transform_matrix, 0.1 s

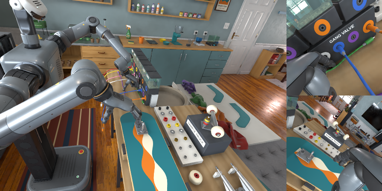R 443 -421 1175, 0 0 -100, 100 0 0, 96, tips 17 -13 122, 29 106 123, 6 107 125, -18 107 121. L 580 122 954, -8 -8 -99, -99 -5 9, 69, tips 17 12 122, 29 -103 125, 6 -44 75, -13 -40 67. Base. Camera 393 -826 1570, 24 79 -56, 97 -21 12
right matrix: -0.001 1.000 -0.002 0.443 1.000 0.001 -0.005 -0.421 -0.005 -0.002 -1.000 1.175; gripper: 0.096; thumb: 0.017 -0.013 0.122; index: 0.029 0.106 0.123; middle: 0.006 0.107 0.125; ring: -0.018 0.107 0.121
left matrix: 0.061 -0.995 -0.082 0.580 -0.995 -0.054 -0.085 0.122 0.080 0.087 -0.993 0.954; gripper: 0.069; thumb: 0.017 0.012 0.122; index: 0.029 -0.103 0.125; middle: 0.006 -0.044 0.075; ring: -0.013 -0.040 0.067
base: 0.000 0.000 0.000

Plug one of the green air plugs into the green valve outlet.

right matrix: 0.001 1.000 -0.004 0.444 1.000 -0.001 -0.004 -0.421 -0.004 -0.004 -1.000 1.174
left matrix: 0.060 -0.995 -0.085 0.581 -0.995 -0.053 -0.085 0.117 0.080 0.090 -0.993 0.950; gripper: 0.070; thumb: 0.017 0.013 0.122; index: 0.030 -0.107 0.123; middle: 0.006 -0.044 0.074
